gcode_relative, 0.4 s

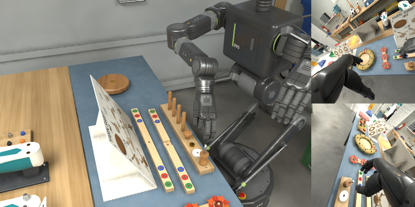R 458 265 186, 0 0 -100, 49 87 0, 46, tips 15 17 124, 24 77 125, 6 77 125, -10 40 66, -21 39 60. L 362 464 384, 0 0 -100, -96 -29 0, 96, tips 15 12 123, 21 -106 124, 4 -106 125, -13 -107 122, -28 -104 102. Base. Camera 990 866 852, -39 -72 -58, -88 47 0

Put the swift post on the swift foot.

T1 G91 G1 X-0.3 Y1.0 Z-15.2 A0.0 B0.0 C0.0 S45.6
